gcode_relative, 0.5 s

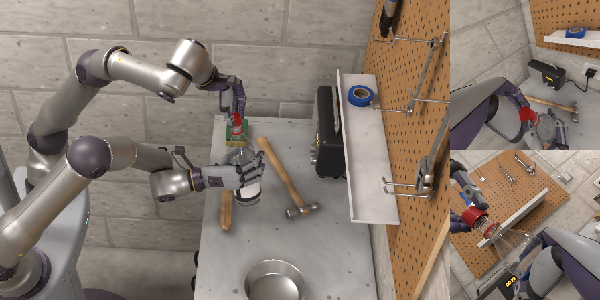R 624 113 164, 66 75 -2, 72 -63 29, 34, tips 14 17 136, 24 71 137, 6 63 137, -14 72 133. L 569 108 294, 20 -21 -96, -33 -93 14, 24, tips 17 -34 136, 25 -74 138, 6 -75 137, -14 -71 134. Camera 643 -985 1313, -6 69 -72, 100 9 0

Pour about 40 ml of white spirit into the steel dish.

T1 G91 G1 X0.0 Y0.0 Z0.0 A0.0 B0.0 C0.0 S18.5
T2 G91 G1 X-1.1 Y-0.2 Z-1.7 A0.0 B0.0 C0.0 S9.5
T2 M100 (thumb) -1.9 8.7 7.9
T2 M100 (index) 1.0 -6.1 4.1
T2 M100 (middle) 0.0 -3.0 2.0
